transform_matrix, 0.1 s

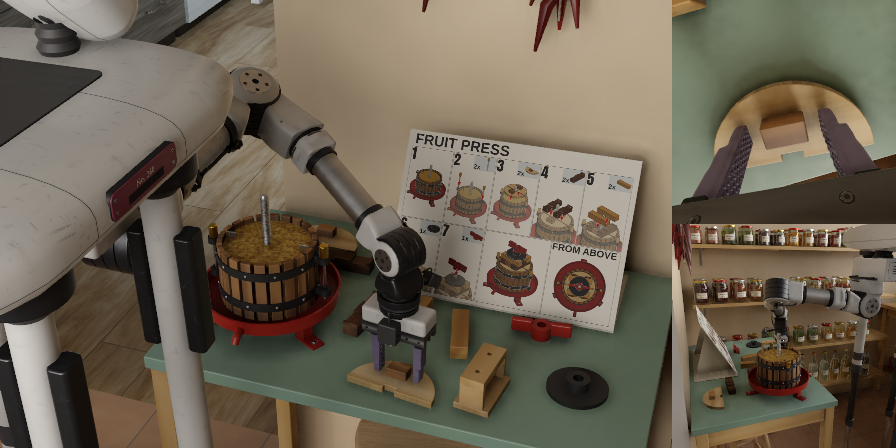R 470 -336 28, -1 0 -100, -14 -99 0, 60. Base. Camera -825 -750 1113, 80 32 -51, 36 -93 -3
matrix: 0.990 -0.143 -0.006 0.470 -0.143 -0.990 -0.002 -0.336 -0.006 0.003 -1.000 0.028; gripper: 0.060
base: 0.000 0.000 0.000

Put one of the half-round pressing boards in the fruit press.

matrix: 0.990 -0.143 -0.007 0.470 -0.143 -0.990 -0.003 -0.336 -0.006 0.004 -1.000 0.028; gripper: 0.020
